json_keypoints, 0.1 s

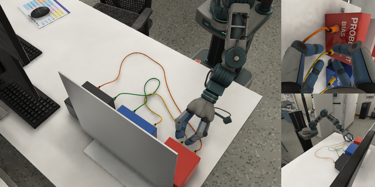R 774 303 53, 79 4 -61, 47 -68 56, 37, tips 0 -28 158, 28 0 158, 0 28 158, -27 0 157. Camera 1213 536 994, -41 -42 -81, -68 73 -4
{"arm": {"points": [679.3, 297.9, 126.5, 760.6, 322.4, 37.0, 787.3, 283.9, 68.6], "thumb": [0.0, -27.9, 157.7], "index": [27.6, 0.0, 157.8], "middle": [0.0, 27.7, 157.9], "ring": [-27.4, 0.0, 157.4]}}

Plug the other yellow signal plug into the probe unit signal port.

{"arm": {"points": [654.0, 297.1, 157.3, 726.1, 332.8, 57.6, 769.2, 271.6, 107.4], "thumb": [0.0, -45.0, 157.6], "index": [44.1, 0.0, 157.7], "middle": [0.0, 44.3, 157.8], "ring": [-44.8, 0.0, 157.3]}}
